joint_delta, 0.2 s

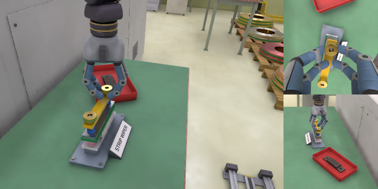R joints 33 25 108 0 47 133, 742 -279 126, 0 0 -100, -97 -24 0, 25, tips 19 -19 147, 18 22 147, -18 12 144, -18 -12 144. Torso joints 340. Base. Camera 578 184 433, 12 -83 -54, -98 -19 6

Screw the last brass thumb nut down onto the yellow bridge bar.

R497508487504505780485t500506498i499489497m500500500r500500500 B500500500
